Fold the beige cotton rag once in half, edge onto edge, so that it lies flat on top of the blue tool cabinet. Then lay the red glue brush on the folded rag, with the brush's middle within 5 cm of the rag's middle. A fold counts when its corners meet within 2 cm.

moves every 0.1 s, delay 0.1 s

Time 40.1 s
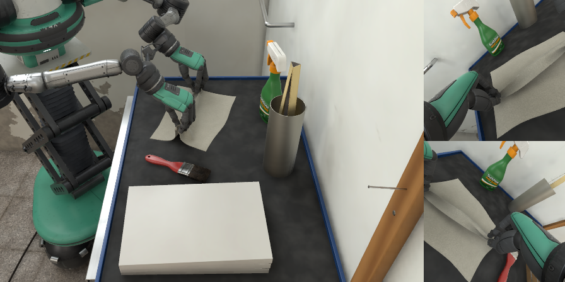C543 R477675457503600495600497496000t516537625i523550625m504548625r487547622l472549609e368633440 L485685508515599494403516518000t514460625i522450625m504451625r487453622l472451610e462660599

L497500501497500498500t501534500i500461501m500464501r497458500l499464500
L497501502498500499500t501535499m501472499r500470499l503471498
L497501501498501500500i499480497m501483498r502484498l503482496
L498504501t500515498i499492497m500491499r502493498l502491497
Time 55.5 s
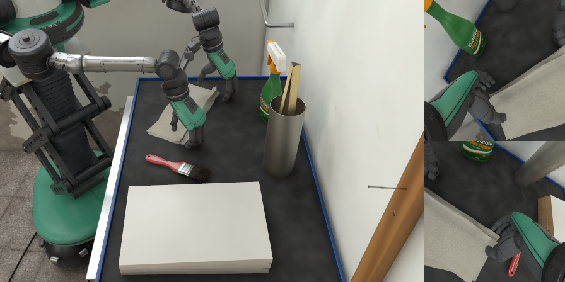C543 R478682455465593514586537465040t515519624i521575626m504575625r487575621l472577609e390628464 L498682503466593513414464535076t515498624i521406625m504407625r488407622l473409609e472645587

R508487491 L512491502m500497500
R503480492500501500500 L512483498500501500500i499500500m499500500
R496473493499501499500 L508478493499503499500i500505501m499503500
R488472492498502497500e479490458 L502479488499506498500i500506501m500504500
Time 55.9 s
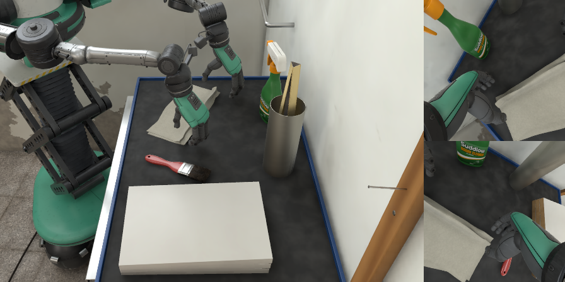C543 R480676452465593514586537465040t515519624i521575626m504575625r487575621l472577609e393624470 L502678503466593514414463536080t515498624i521402624m504404625r488407622l473409609e472643585

R481476492498504496500 L498483485499508498500i500505501m500503500e503493489
R475480491498505496500 L495485482498511497500
R471476491497506495500 L493484479497515495500
R466475491497508494500 L489487476496518494500
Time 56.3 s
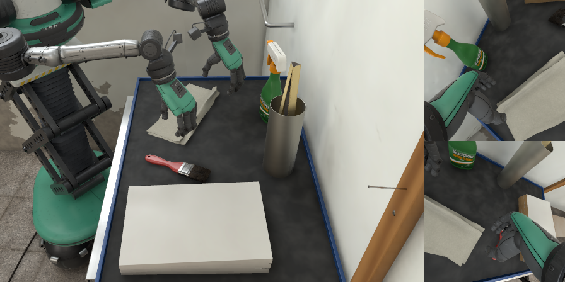C543 R472665448472595512586530458040t515519624i521575626m504575625r487575621l472577609e381620451 L502670496472595516419468549075t515498624i521408626m504408626r488407622l473409608e473641580

R462475490496508494500 L486488472496521494500
R461476488496508494500 L485490468495523494500
R462476488497508494500 L486493464495525493500
R466477489497507495500 L487498462495526492500
